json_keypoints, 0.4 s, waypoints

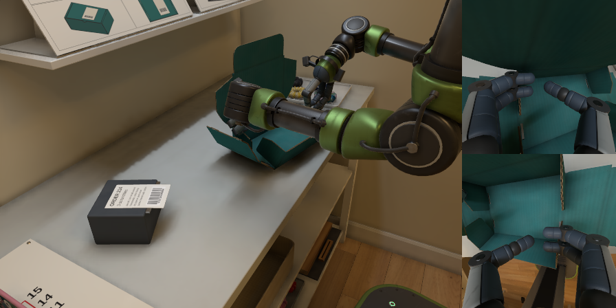R 480 -88 867, 21 33 -92, 3 -94 -33, 11, tips 0 -15 130, 12 14 130, -12 12 129. L 569 79 861, 62 -36 -70, -26 -93 25, 13, tips 0 16 130, 12 -14 130, -12 -15 131. Base. Camera -5 747 1289, 59 -62 -51, -74 -67 -4
{"right": {"points": [454.9, -127.8, 977.7, 479.0, -72.8, 872.6, 480.1, -102.4, 862.1], "thumb": [0.0, -15.3, 129.6], "index": [11.5, 14.1, 130.4], "middle": [-11.5, 12.4, 128.8]}, "left": {"points": [494.8, 122.4, 945.1, 564.3, 63.6, 865.1, 573.2, 94.8, 856.9], "thumb": [0.0, 15.7, 129.7], "index": [11.5, -14.4, 130.3], "middle": [-11.5, -15.4, 131.3]}, "base": [0.0, 0.0, 0.000]}

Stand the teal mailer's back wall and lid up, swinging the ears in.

{"right": {"points": [496.3, -126.6, 952.6, 516.4, -70.6, 847.1, 517.2, -102.3, 835.8], "thumb": [0.0, -15.5, 129.7], "index": [11.5, 14.4, 130.6], "middle": [-11.5, 16.3, 132.0]}, "left": {"points": [496.7, 122.8, 937.9, 565.3, 61.3, 858.9, 575.1, 95.5, 849.4], "thumb": [0.0, 16.0, 129.0], "index": [11.5, -15.0, 130.5], "middle": [-11.5, -22.0, 135.3]}}
